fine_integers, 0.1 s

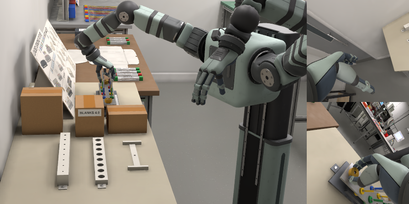R 266 -612 66, -1 0 -100, -92 39 1, 23, tips 13 19 104, 20 55 105, 5 56 105, -9 36 47. L 469 380 331, 0 0 -100, -97 -23 0, 81, tips 13 10 103, 18 -89 104, 3 -89 105, -11 -90 102. Base. Camera 1200 1310 718, -49 -80 -33, -86 51 4
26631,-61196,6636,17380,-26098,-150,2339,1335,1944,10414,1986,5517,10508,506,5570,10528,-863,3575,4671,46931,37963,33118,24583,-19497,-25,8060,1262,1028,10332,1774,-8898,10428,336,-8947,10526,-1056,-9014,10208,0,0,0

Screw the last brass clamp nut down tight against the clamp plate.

26688,-61080,6685,10736,-29492,-179,851,1456,3054,10148,1904,4903,10349,535,4982,10288,-862,3578,4664,46986,38017,33071,24583,-19492,-32,8060,1261,1028,10332,1774,-8898,10428,336,-8947,10526,-1056,-9014,10208,6,-5,0
